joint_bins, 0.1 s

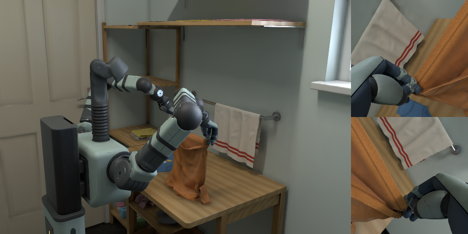R joints 157 36 61 113 65 -18 -23, 464 -150 266, 3 -1 -100, 98 19 2, 0, tips 12 55 95, 18 37 102, 4 33 99, -11 38 102. L joints 154 24 65 108 62 -19 -16, 465 71 270, 3 0 -100, -98 22 -3, 0, tips 11 -46 99, 17 -36 101, 3 -48 106, -10 -40 102. Torso joints 566. Base. Camera -437 -1176 726, 56 79 -25, 82 -58 1

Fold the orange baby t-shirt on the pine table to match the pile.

123 128 126 125 125 131 126 0 128 128 128 128 128 128 128 128 128 128 128 128 123 127 125 126 125 133 126 0 128 128 128 128 128 128 128 128 128 128 128 128 128 128 128 128
